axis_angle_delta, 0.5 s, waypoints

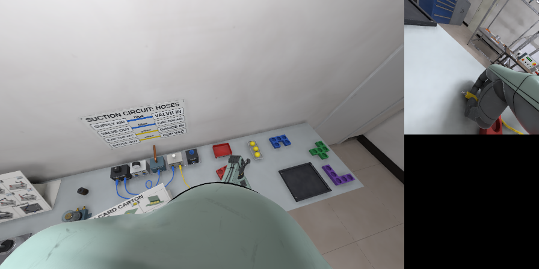R 422 -132 1, 0 0 -100, -71 -70 0, 0, tips 21 41 127, 25 67 130, 8 52 80, -13 50 71. Base. Head 20 55. Camera 98 25 993, 54 20 -82, 35 -94 0

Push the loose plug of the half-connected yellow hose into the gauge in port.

position: 0.0 0.0 8.0; rotation: -0.08 -0.30 0.95 12.8; thumb: 0.4 2.0 -1.1; index: 0.4 -2.0 -1.3; middle: 0.0 0.1 -0.3; ring: 0.0 0.2 -0.5
base: 0.0 0.0 0.0
